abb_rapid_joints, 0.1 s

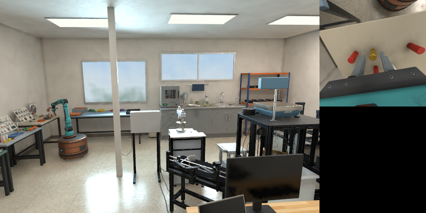R joints 56 2 103 0 74 -45, 405 -508 51, 0 0 -100, 19 98 0, 42. Base. Camera -508 4426 897, -33 -93 -16, -94 33 -1
MoveAbsJ [55.9,2.4,103.4,0.0,73.9,-45.0], vmax, fine, tool0;
g_MoveTo 41.9;
Set_base [0.0,0.0,0.0];

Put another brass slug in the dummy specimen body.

MoveAbsJ [55.9,2.4,103.8,0.0,73.5,-45.0], vmax, fine, tool0;
